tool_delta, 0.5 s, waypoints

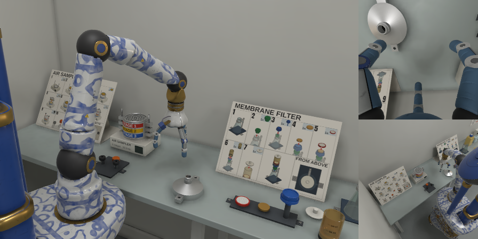R 4 579 1107, 0 100 0, -49 0 87, 126, tips 0 -72 147, 61 35 147, -61 36 147. Base. Camera 724, 2 39 92, 100 -4 0

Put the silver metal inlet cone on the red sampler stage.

R497392580501500551501t500500500i500500500m500500500 B500500500
